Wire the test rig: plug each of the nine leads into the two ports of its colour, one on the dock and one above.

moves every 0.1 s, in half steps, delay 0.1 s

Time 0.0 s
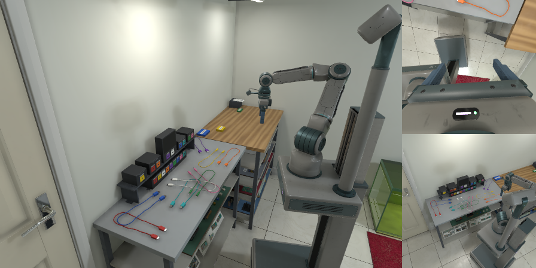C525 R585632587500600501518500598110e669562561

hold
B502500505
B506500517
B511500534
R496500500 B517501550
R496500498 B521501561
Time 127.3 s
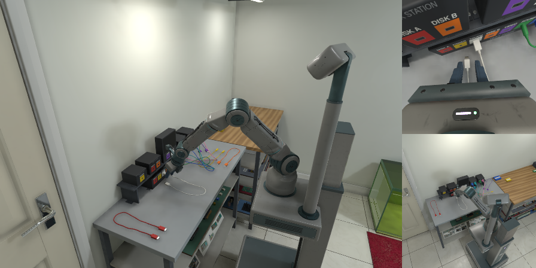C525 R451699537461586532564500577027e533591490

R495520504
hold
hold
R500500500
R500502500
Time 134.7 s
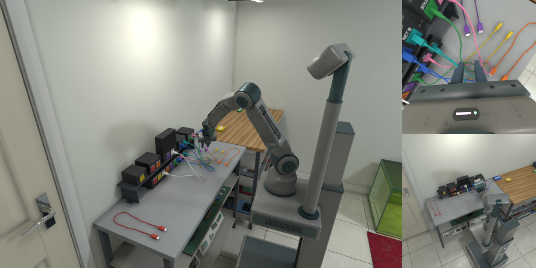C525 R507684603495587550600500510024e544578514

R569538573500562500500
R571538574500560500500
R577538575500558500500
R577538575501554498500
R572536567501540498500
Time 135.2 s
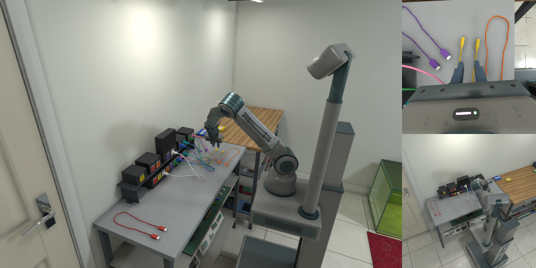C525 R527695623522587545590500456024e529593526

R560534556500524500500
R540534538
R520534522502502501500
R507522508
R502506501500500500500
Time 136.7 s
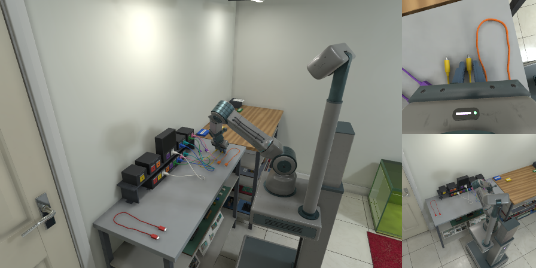C525 R536711632527587542584500445019e524604540

R500502500500500500481
hold
hold
hold
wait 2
R500474500
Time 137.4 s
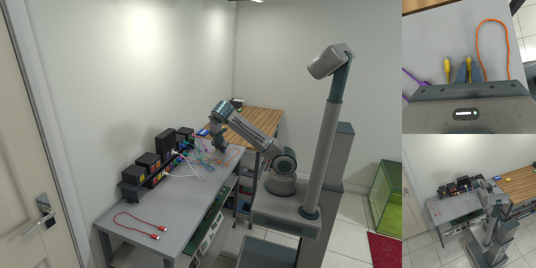C525 R536711632527586542584500445010e524604539

R497440501499500502500
R494406503
R488384509496500503500
R478366515495498502500
R473354519496496503500
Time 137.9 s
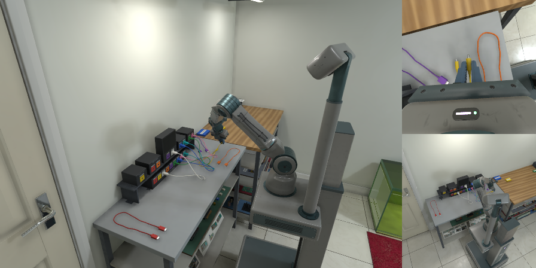C525 R533685634526588540584500446010e533591534

R472350521500494500500
R475348520504492497500
R476346519510490494500
R477346517517486489500
R480346516524484486500
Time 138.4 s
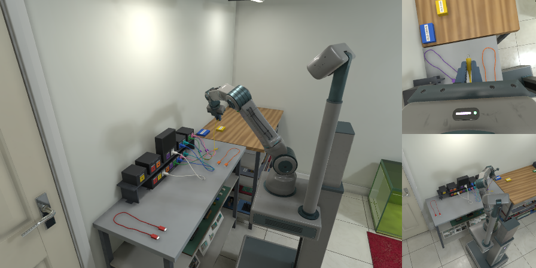C525 R527644639525584548588500453010e542581529

R480346516528482486500
R482346515533480486500
R484346512535476487500
R488348509533476491500
R492352507527476492500
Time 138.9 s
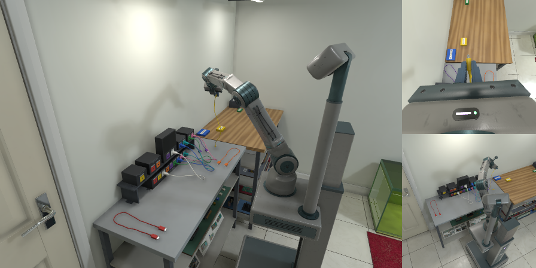C525 R523602642522564574596501471010e550575521

R495368504519480495500
R496384503511482497500
R496396500505482498500
R496402495503484499500
R492404486500484500500
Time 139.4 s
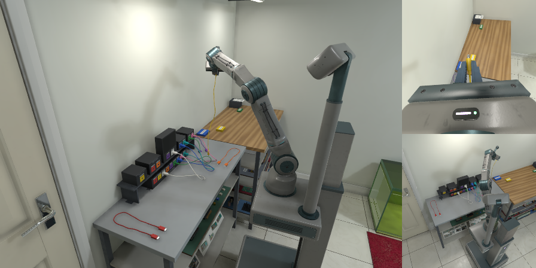C525 R522570642510556582599500488010e558571524

R487408479500484500500
R479420463500484500500
R471436445500484500500
R463458427502486501500
R457480417500486500500
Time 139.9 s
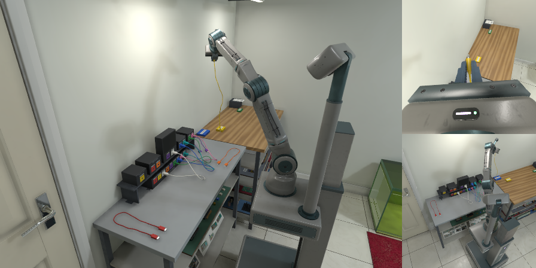C525 R515551630498556583600500502010e561570525

R454496413500484500500e523484442
R456504414500484500500
R457508412500486500500
R456508414499486502500
R455512416497484501500
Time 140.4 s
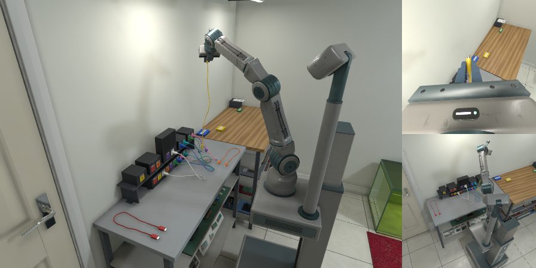C525 R503552606486556582599500517010e569566511

R456514414498484499500
R456514414500486500500
R456514414500486500500
R456516414498484499500
R456514414498484499500
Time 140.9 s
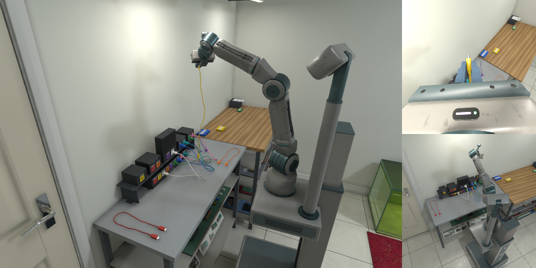C525 R491556583475556579595500531010e578563506

R456514414500484500500
R456514414500484500500
R459514413500484500500
R456514414500486500500
R456514414500486500500
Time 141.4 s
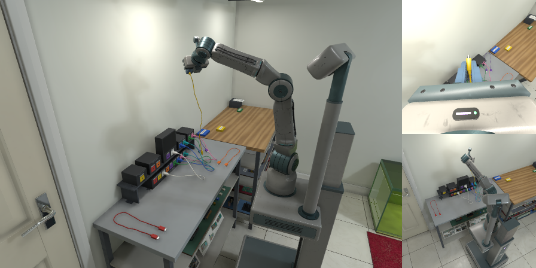C525 R479559560464556575590500544010e579563502

R456514414500484500500e489504471
R459512413500484500500
R457512412500484500500
R456512414498484499500
R456512414498484499500
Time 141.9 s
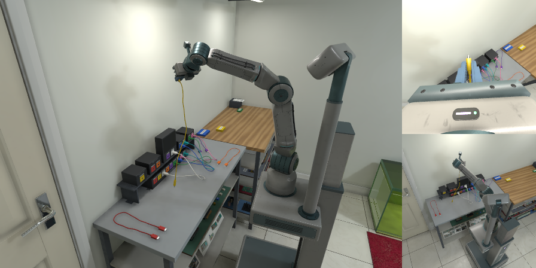C525 R467563536453556568583500556010e575565495

R459512413499484502500
R457514412499484502500
R458518415500484500500
R456524418500486500500
R458536422500484500500
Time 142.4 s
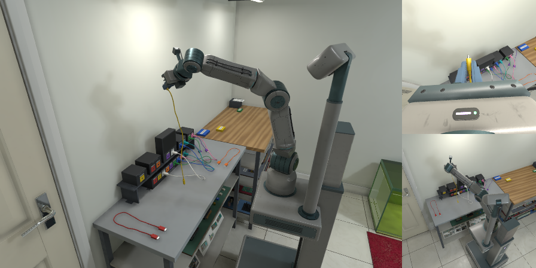C525 R456567513444556561574500567010e569569487

R462550436498484499500
R475570475496484498500
R485586515494484494500
R495598550490480490500
R500608571488480484500
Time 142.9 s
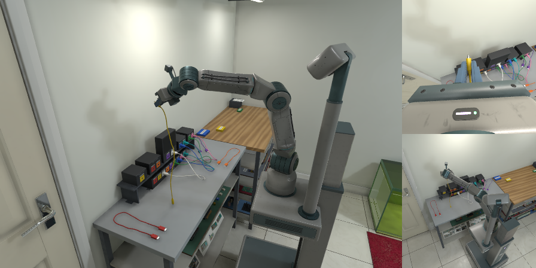C525 R449587509438561549562500578010e572567489

R505618583485480478500
R511624584481480473500
R526630574481482471500
R541636557483484472500e497498526
R555640537486486476500e499498518
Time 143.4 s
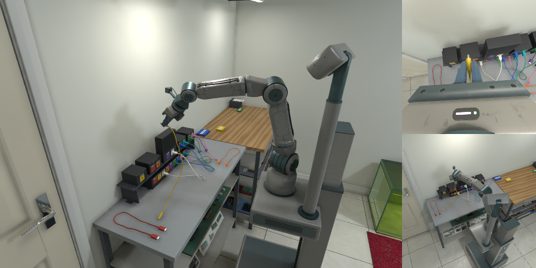C525 R454622529448580528548500588010e572565500

R561640527489490478500
R551644519493494484500
R533648514494496490500
R501650510
R475648509500498500500
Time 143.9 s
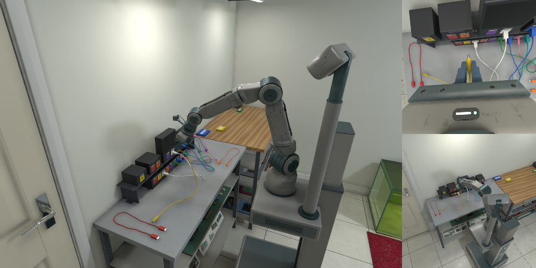C525 R464661534457588520543501590010e564568501

R452646508503498504500
R442638509503500504500
R439620514
R441598520
R453570520
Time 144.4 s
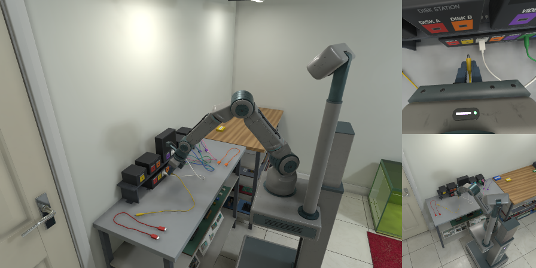C525 R450696538456587521543500591010e536585503

R464546515
R481522505
hold
hold
hold
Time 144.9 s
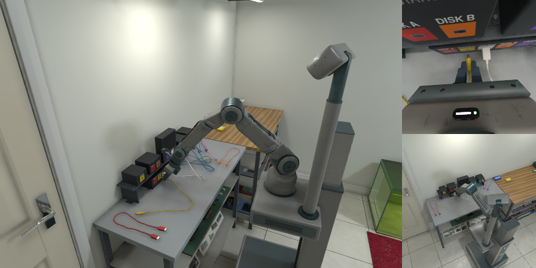C525 R445703540455587521542500591010e531590505

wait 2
R497500501
R494500503
R491500504
R492500502
R492500502
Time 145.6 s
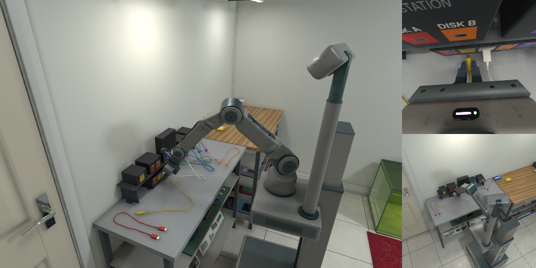C525 R444703540455587521542500591010e530591506

R491498504
R490498506
R490500506
R488500505
R485500506
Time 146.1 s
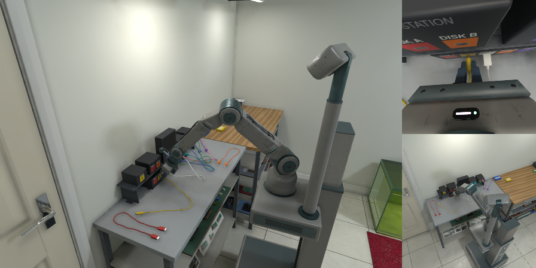C525 R442702541455587521542500591010e529592506

R483500506
R480500507
R477502508
R477502508
R476500510
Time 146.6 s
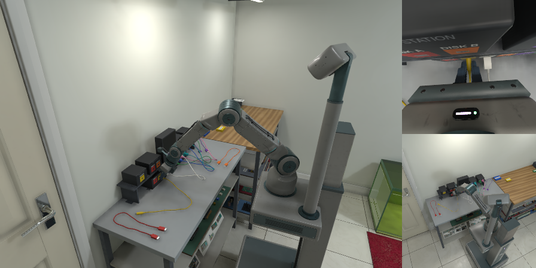C525 R441702542457588520542500591010e527593507

R471500511
R497502501501500503500
R496502500502500505500
hold
hold
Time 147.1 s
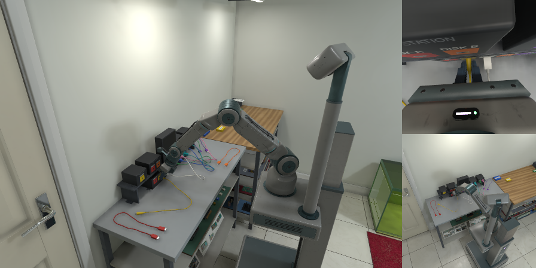C525 R441703542456588520542500591011e528593507

hold
hold
R497500501503500504511
R501496498
R513480493
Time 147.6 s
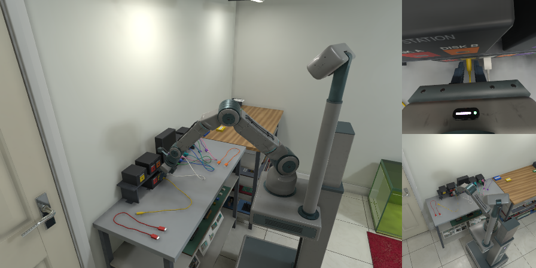C525 R440702542455587521542500591022e528592506

R524460490499500502500
R530440478
R526432462500498500500
R500458429500490500500
R472492402500482500500
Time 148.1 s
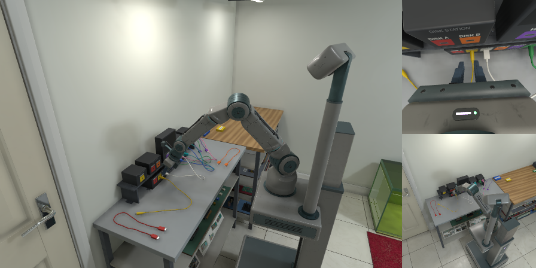C525 R445689532454586519540501592022e538583500

R455514391501470498500
R453518387501460498500
R454518390500456500500
R454520390499456502500
R455520388499454502500
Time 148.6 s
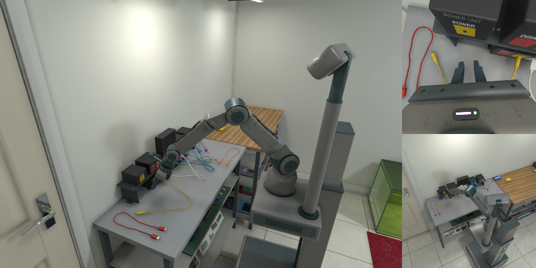C525 R433694502450587503506500600022e532589497

R457520392499456502500
R461522405497466501500
R466522422498478499500
R474528451500488500500
R485532478
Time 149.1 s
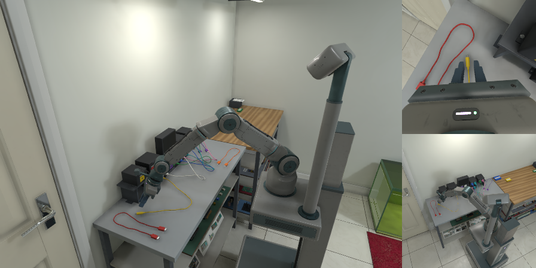C525 R423700480451587489479500598022e524599496

R493522496
hold
hold
hold
R500514504500504500500
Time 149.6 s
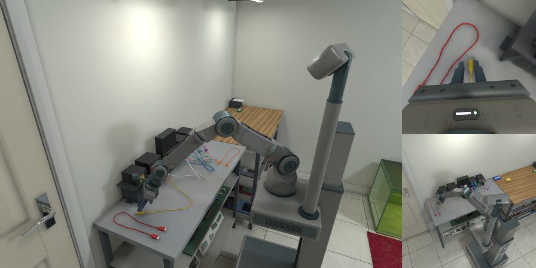C525 R422703479451587489478500598022e522601496

R501526507500506500500
R500532504500504500500
R501528503
R501522503500502500500
R500516500
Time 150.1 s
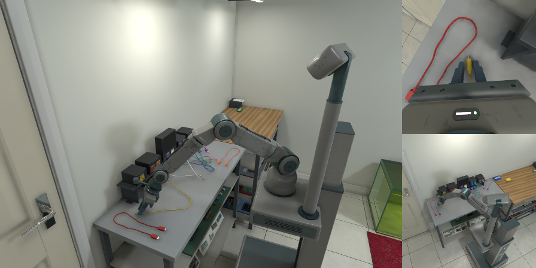C525 R422710480451587491482500598022e520605495

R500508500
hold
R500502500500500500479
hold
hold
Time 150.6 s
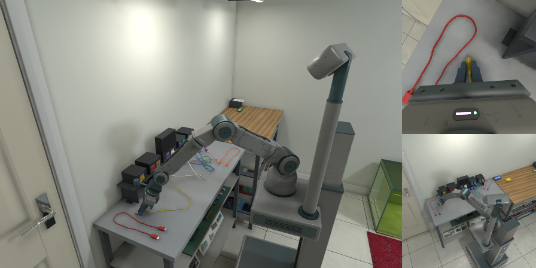C525 R422711480451587491482500598011e519605495

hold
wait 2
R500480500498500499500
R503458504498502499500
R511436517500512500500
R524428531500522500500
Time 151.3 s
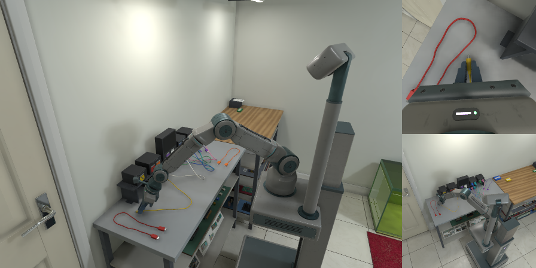C525 R422705481451587491484501599010e523601494

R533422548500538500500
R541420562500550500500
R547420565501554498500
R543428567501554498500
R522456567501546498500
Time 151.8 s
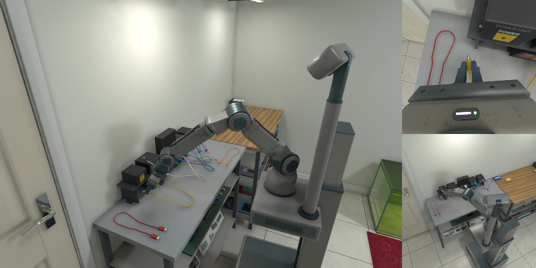C525 R433684495451587510523501597011e538587484

R499486559503532499500
R480506544502516501500
R472506526500506500500
R480504512
hold
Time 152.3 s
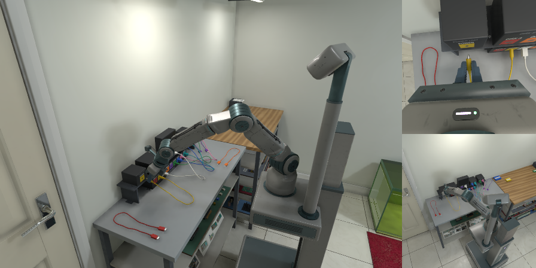C525 R430681507455587520542501591011e535591484

hold
hold
hold
R496500503
R494500503499500497500
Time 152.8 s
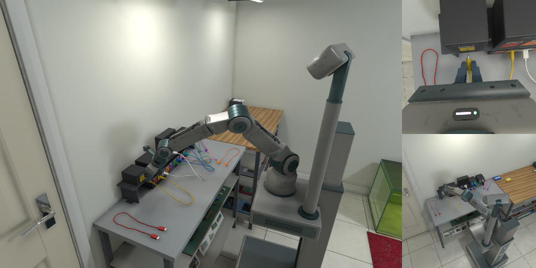C525 R430681507455587520542501591011e534591484

R491500504498500495500
R491502504
R491500504e492510498
R491500504
R488498505
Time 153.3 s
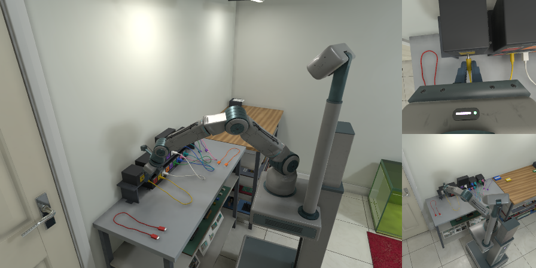C525 R427682508457588520542500591011e532593485

R490500506
R489498508
R486498508
R484498509
R478498511
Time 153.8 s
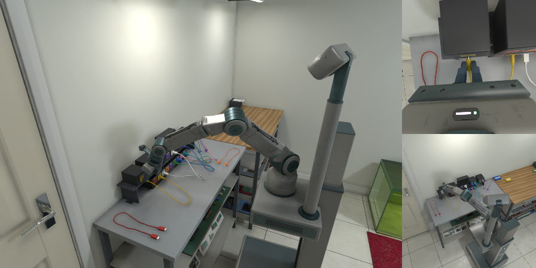C525 R426682508459589519542500591011e530595485

R475498512
R472498514
R496500503502500505500 B500500500
hold
R502498501501500503500
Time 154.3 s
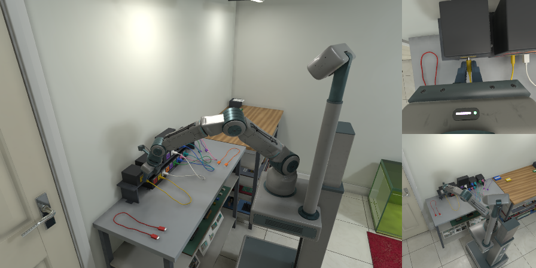C525 R426682509458589519542500591011e530595485

hold
hold
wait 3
R498496504501500503500
R494496506
R490496506
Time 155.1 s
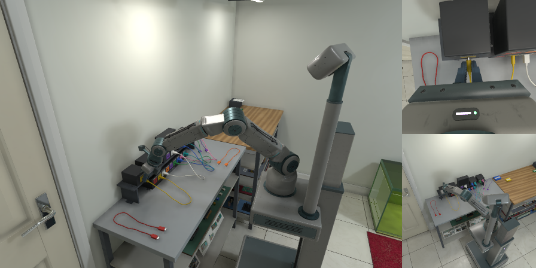C525 R426682509458589519542501591011e530595486

R486496508
R481496510503500504500
R478496511
R473496515
R468496517
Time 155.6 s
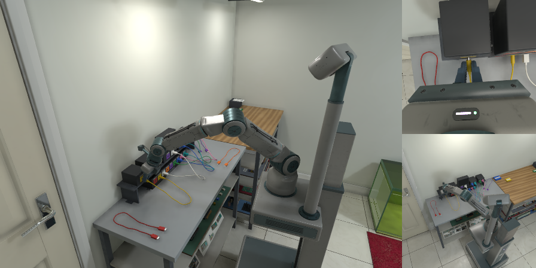C525 R426682509460590519542500591011e529596486

R467496518
R468498517
R468498517
R496504503500500500500 B500500500
hold
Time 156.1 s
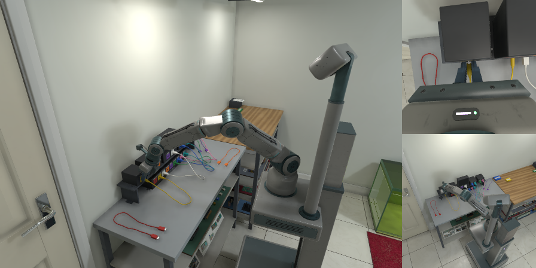C525 R424682510461590519542500591011e528597487

hold
hold
hold
R496504503
R495504502
R491504504
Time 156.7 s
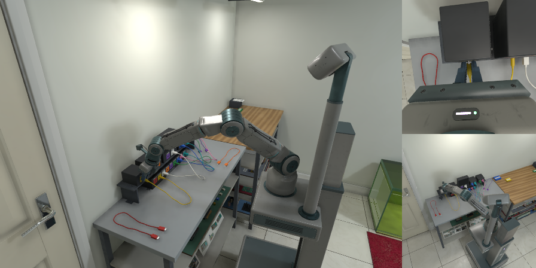C525 R424682510461590519542500591011e528597487

R487504507
R484504509
R478504511
R475504512
R470504513
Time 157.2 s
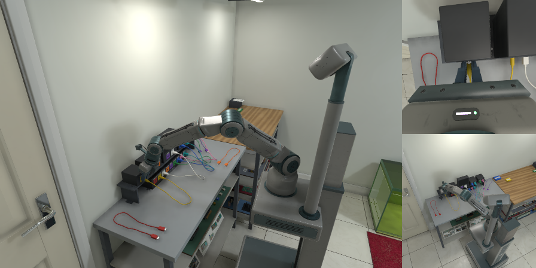C525 R424682510463591518542499591011e527598488

R495504502501500503500
hold
hold
hold
hold
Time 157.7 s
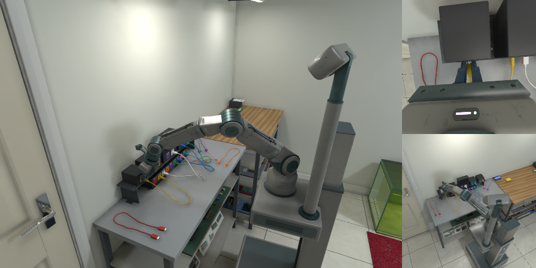C525 R424682510462591518542499591011e527597488

hold
R491504504502500505500
R487504507
R484504509
R478504511
R474504513
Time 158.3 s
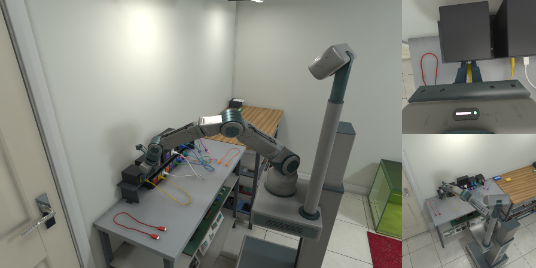C525 R424682510462591518542499591011e527598488

R472504514
R495504502500500500500
R495504502503500504500
hold
R494504503501500503500
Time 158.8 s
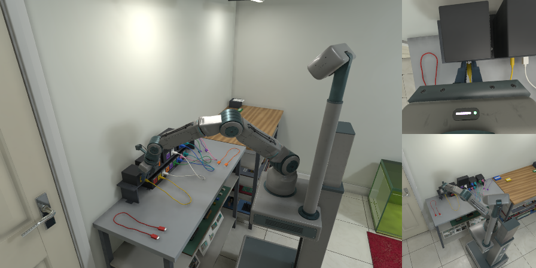C525 R424682510462591519542499591011e527598488

hold
R494504503
hold
R493504505501500503500
R488504505502500505500
R484504507
R481504510
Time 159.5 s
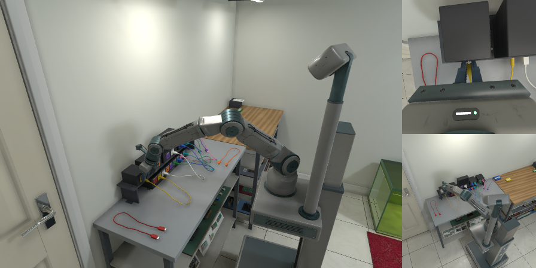C525 R424682510461590519542500591011e527598487

R475504512
R472504514
R495504502500500500500
R495504502501500503500
hold
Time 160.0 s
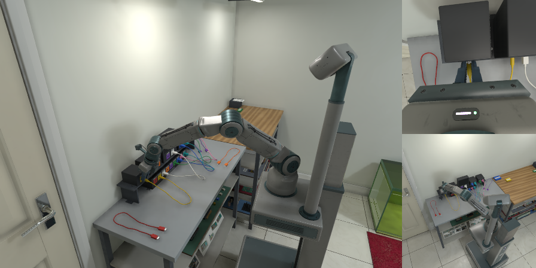C525 R424682510463591518542499591011e527597488

hold
R494504503501500503500
hold
R494504503501500503500
R500504500502500505500
